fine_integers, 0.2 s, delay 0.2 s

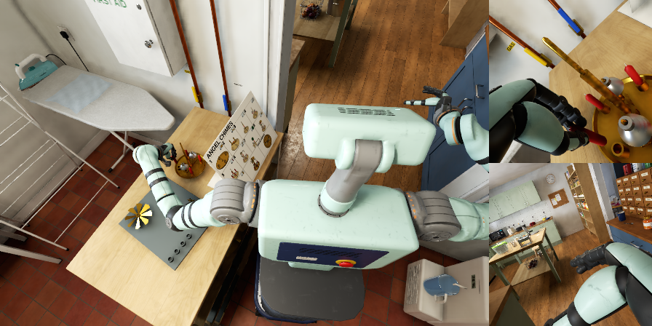R 437 -323 1301, 71 60 -37, 65 -76 3, 81, tips 13 -10 103, 18 89 104, 3 90 105. L 361 602 975, 8 -1 -100, -99 11 -8, 5, tips 13 -29 105, 21 -45 106, 5 -49 106. Base. Camera -234 143 1871, 54 11 -83, 11 -99 -6
43675,-32318,130078,-21815,-8311,-14968,8060,1260,-1033,10330,1784,8897,10428,338,8962,10529,36095,60211,97479,-20509,23027,-927,520,1271,-2917,10493,2063,-4499,10582,540,-4896,10590,0,0,0

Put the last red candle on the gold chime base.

43617,-32331,130123,-21810,-8321,-14985,8060,1258,-1031,10331,1784,8896,10429,337,8961,10529,35960,60217,96951,-20491,22999,-892,0,1352,-3514,10358,1960,-4315,10547,479,-4566,10487,5,3,-3
